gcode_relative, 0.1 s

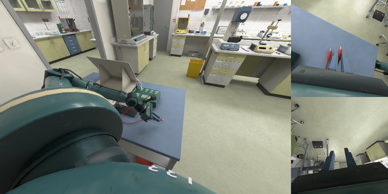R 464 -415 289, 46 -41 -78, 67 75 0, 32. L 396 273 59, 49 -50 -72, -73 -68 -2, 10. Base. Head 46 40. Camera 88 61 536, 53 55 -64, 72 -69 0

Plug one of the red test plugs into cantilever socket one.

T2 G91 G1 X6.0 Y9.3 Z16.3 A3.3 B0.5 C-2.2 S0.0
